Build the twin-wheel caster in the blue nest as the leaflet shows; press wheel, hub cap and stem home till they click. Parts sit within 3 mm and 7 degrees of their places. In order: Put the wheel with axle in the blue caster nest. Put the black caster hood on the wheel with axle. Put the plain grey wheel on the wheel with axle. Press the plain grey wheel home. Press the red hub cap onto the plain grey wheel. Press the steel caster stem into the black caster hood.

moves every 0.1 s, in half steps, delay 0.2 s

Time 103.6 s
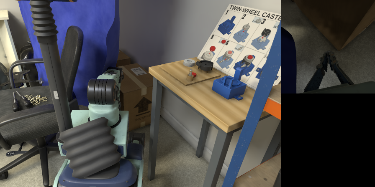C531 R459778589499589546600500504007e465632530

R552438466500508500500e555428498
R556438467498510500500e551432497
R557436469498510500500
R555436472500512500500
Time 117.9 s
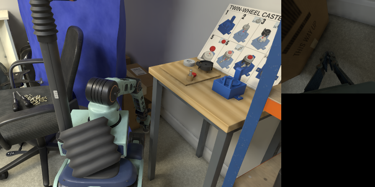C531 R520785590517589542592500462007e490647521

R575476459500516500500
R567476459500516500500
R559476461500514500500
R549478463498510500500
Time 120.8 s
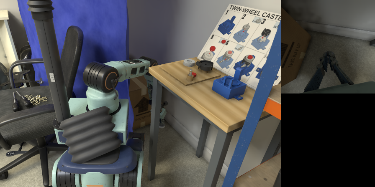C531 R546756574525589538584500446007e510613516

R500462500e500464500
R500460500e500460500
R500464500e500464498
R500462500e500462500
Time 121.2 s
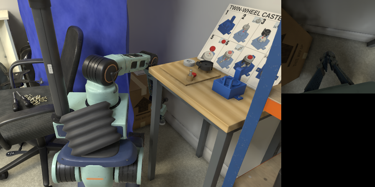C531 R546748574525589538584500446007e510605516

R500460500e500460500
R500458500e500458500
R500460500e500460500
R500460500e500460500
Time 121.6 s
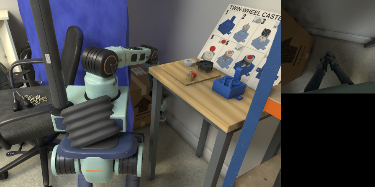C531 R546739574525589538584500446007e510597516

R500462500e500462500
R500462500e500464500
R500460500e500460500
R500458500e500458500
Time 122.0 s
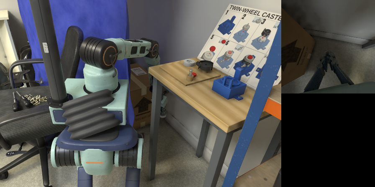C531 R546730574525589538584500446007e510588516

R500460500e500458500
R500462500e500462500
R500464500e500464500
R500462500e500462500
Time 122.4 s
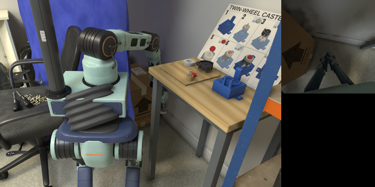C531 R546721574525589538584500446007e510579516

R500462500e500462500
R500464500e500464500
R500464500e500464500
R500464500e500464500
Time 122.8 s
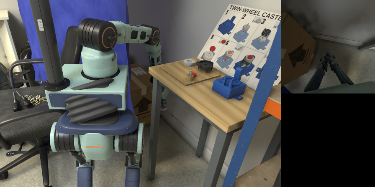C531 R546713574525589538584500446007e510571516

R500464500e500464500
R500466500e500466500
R500470500e498472498
R500478500e497480497
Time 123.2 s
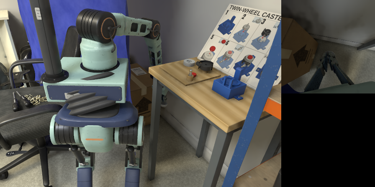C531 R546706574525589538584500446007e510563516

R500488500e498490498
hold
hold
hold
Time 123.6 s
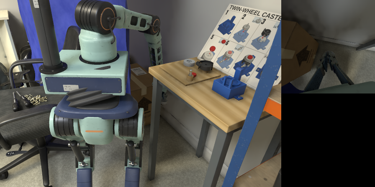C531 R546701574525589538584500446007e510559516

hold
hold
R514476491498502502500
R530452479497502503500
R543430470495500503500
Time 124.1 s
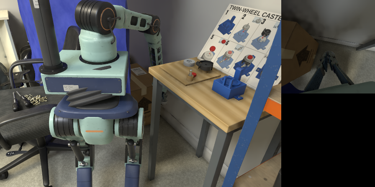C531 R546701574525589538584500446007e510559516

R547420463495500503500
R549414463495502505500
R551412462493502506500
R547410463493502506500
